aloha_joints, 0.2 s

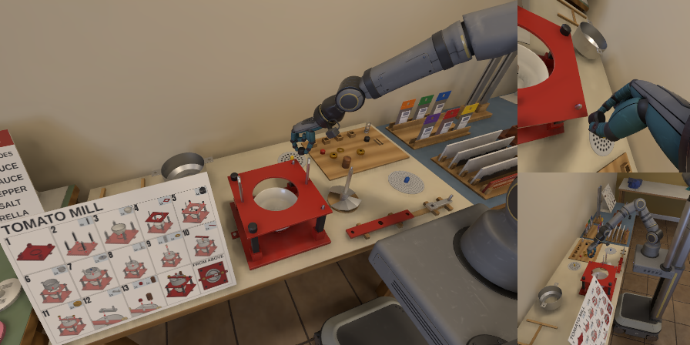R joints 28 36 53 109 -43 16 9, 501 193 957, 0 0 -100, 76 65 0, 8, tips 13 26 104, 13 54 105, 6 38 53. Torso joints 591. Base. Camera -15 475 1409, 71 -20 -68, -32 -95 -6
[0.480, 0.633, 0.931, 1.910, -0.752, 0.284, 0.153, 0.09, 0.013, 0.026, 0.104, 0.013, 0.054, 0.105, 0.006, 0.038, 0.053, 0.591, 0.000, 0.000, 0.000]

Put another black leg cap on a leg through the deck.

[0.423, 0.642, 0.948, 1.888, -0.751, 0.304, 0.159, 0.00, 0.014, 0.037, 0.101, 0.015, 0.043, 0.101, 0.006, 0.038, 0.053, 0.591, 0.000, 0.000, 0.000]
